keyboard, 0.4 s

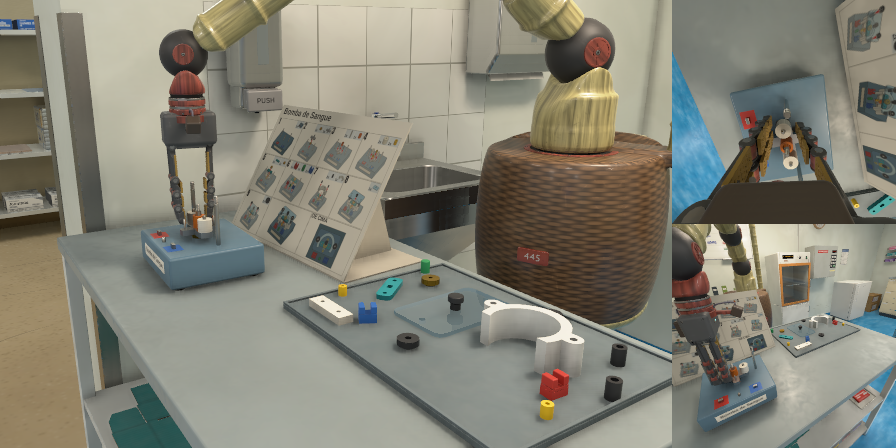R -263 296 1126, 0 100 0, 93 0 36, 37. Camera 401, 0 28 96, 100 0 0

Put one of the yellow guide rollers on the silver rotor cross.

> r23
